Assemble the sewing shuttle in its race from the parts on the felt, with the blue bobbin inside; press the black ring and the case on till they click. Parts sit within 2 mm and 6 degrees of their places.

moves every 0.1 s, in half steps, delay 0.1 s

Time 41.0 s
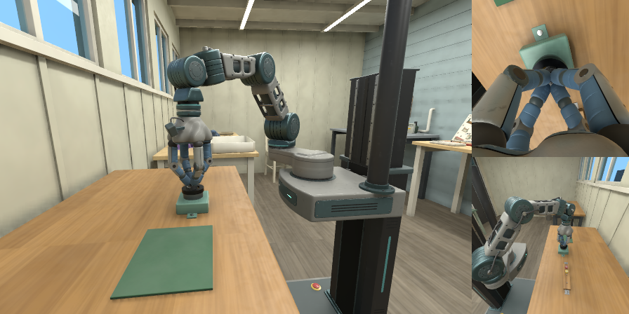C511 R471541388500600500444500583004t500489659i513500658m500513658r488500659e518465443

R500524500t500502499i495500499m500498499r505500498
R500528500t500509496i490500494m500491495r511500494
Rt500509496m500491494
Ri490500494r512500494
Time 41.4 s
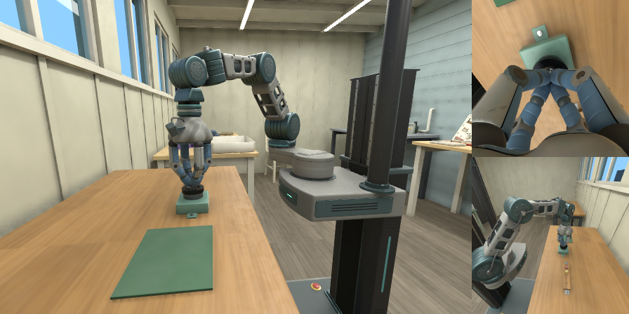C511 R471541389499600499444500583004t500489658i511500658m500512658r488500659e518465443

Rt500509495i489500494m500489494r513500493
Rt500510495i488500494m500488494r514500493
Ri488500493
R500514500t500501497i497500496m500496496r505500495
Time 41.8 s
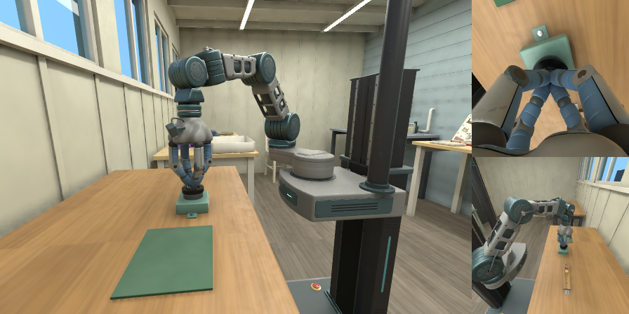C511 R471541388499600499444500583004t500489658i511500658m500512658r488500658e518465443

R500502502t500486499i513500499m500513499r488500498
R500490502t500476500i524500500m500524500r476500500
R500472500t500476501i524500501m500524501r474500501
R500456500r483500500
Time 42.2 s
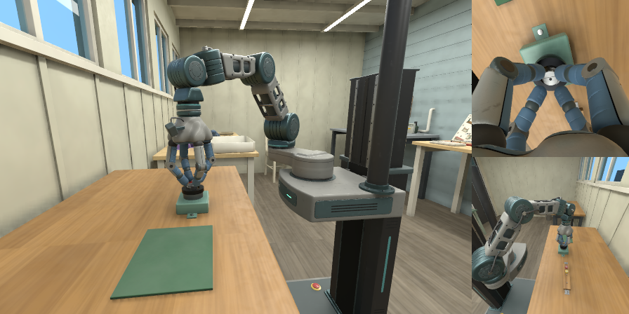C511 R471539389500600500444500583043t500468658i530500657m500530658r470500658e518464443

R500448500r493500500
R500446500
R498448500
R498458500e500500500
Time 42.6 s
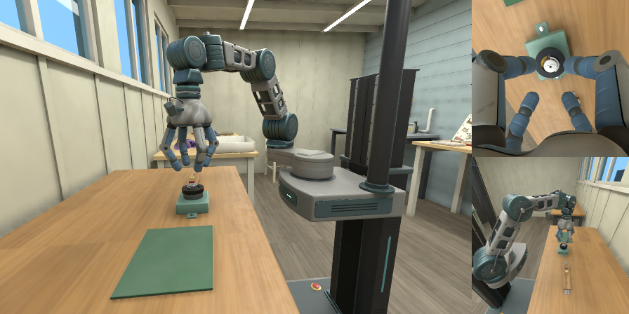C511 R471528389500600500444500583055t500463658i537500657m500537658r463500658e518462444

R500470500
R502486500
R500496500
hold
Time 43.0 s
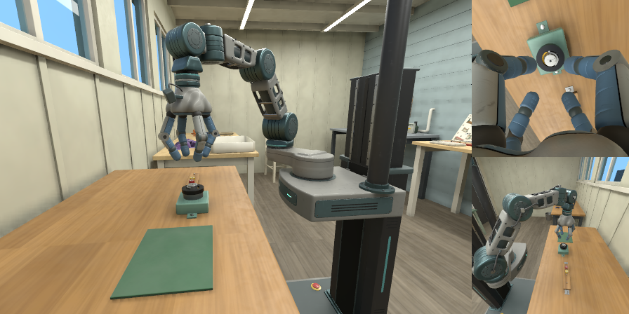C511 R471524389500600500444500583055t500463658i537500657m500537658r463500658e518462444

hold
hold
hold
hold
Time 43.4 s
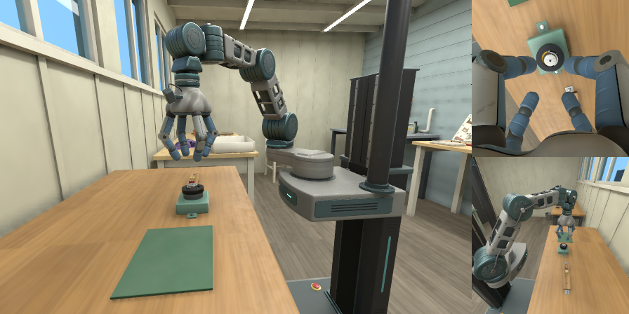C511 R471524389500600500444500583055t500463658i537500657m500537658r463500658e518462444

hold
hold
hold
hold
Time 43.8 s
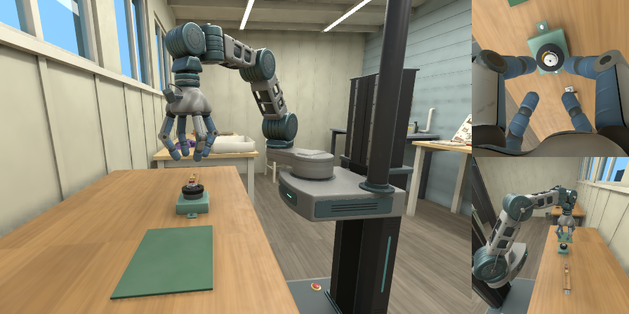C511 R471524389500600500444500583055t500463658i537500657m500537658r463500658e518462444

done
